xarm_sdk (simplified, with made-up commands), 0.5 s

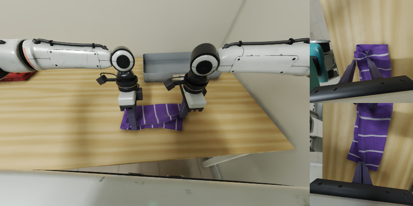R 394 -105 32, 0 0 -100, 99 13 0, 2. L 346 100 24, -30 -4 -95, 95 12 -30, 45. Base. Head 3 53. Camera 144 4 434, 60 3 -80, 5 -100 0
right.set_servo_cartesian([393.6, -105.5, 31.7, -179.7, 0.1, 97.3])
right.set_gripper_position(12)
left.set_servo_cartesian([346.0, 100.1, 24.0, -162.7, 0.1, 97.1])
left.set_gripper_position(297)
base.move(0.0, 0.0, 0.0)
head.move(3.0, 52.7)

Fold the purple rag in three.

right.set_servo_cartesian([393.7, -105.6, 31.7, -179.8, 0.1, 97.3])
right.set_gripper_position(0)
left.set_servo_cartesian([354.5, 101.6, 20.4, -162.9, 0.1, 97.1])
left.set_gripper_position(117)
head.move(3.0, 52.6)
